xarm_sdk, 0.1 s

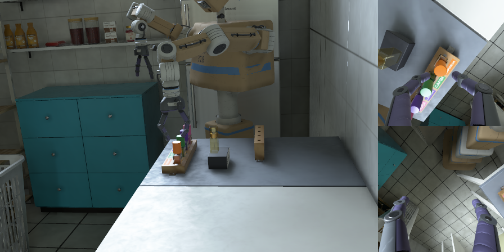R 308 -269 271, 0 0 -100, 0 100 0, 126, tips 0 -74 146, 0 74 147. L 532 328 134, -1 1 -100, 98 -19 -1, 44, tips 0 30 146, 0 -30 147. Base. Camera 1321 1584 581, -54 -80 -27, -81 58 -7
right.set_servo_cartesian([308.5, -269.1, 270.9, 179.8, -0.2, 179.9])
right.set_gripper_position(850)
right.move_thumb(0.0, -74.4, 146.1)
right.move_index(0.0, 73.7, 146.7)
left.set_servo_cartesian([531.8, 328.4, 133.7, -179.6, -0.4, 79.3])
left.set_gripper_position(295)
left.move_thumb(0.0, 30.5, 146.0)
left.move_index(0.0, -29.9, 146.5)
base.move(0.0, 0.0, 0.0)

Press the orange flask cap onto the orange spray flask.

right.set_servo_cartesian([308.2, -269.3, 270.9, 179.8, -0.1, 179.9])
right.move_index(0.0, 73.6, 146.8)
left.set_servo_cartesian([530.7, 327.5, 180.8, -179.3, -0.4, 79.3])
left.set_gripper_position(401)
left.move_thumb(0.0, 38.4, 146.0)
left.move_index(0.0, -37.9, 146.5)
base.move(0.0, 0.1, 0.0)
